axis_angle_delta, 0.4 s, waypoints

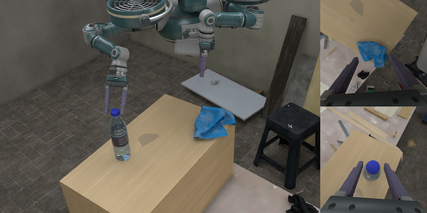R 380 -442 626, 54 -33 -77, -52 -86 0, 54. L 285 -33 663, 4 -16 -99, -95 31 -9, 80. Camera 1634 -569 1549, -78 20 -59, 30 95 -8

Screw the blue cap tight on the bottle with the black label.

right position: 0.0 0.0 0.0; rotation: 0.23 0.66 0.72 31.4
left position: 0.0 0.0 0.0
